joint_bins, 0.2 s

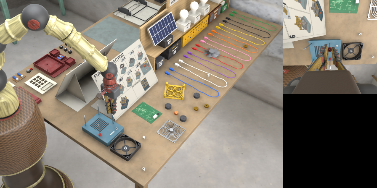R joints 30 16 35 92 0 37 -48, 504 -275 946, 0 0 -100, 31 -95 0, 12. Torso joints 278. Base. Camera -102 -1406 2323, 41 58 -70, 82 -58 0

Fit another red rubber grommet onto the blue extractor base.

128 130 129 128 128 126 128 0 128 128 128 128
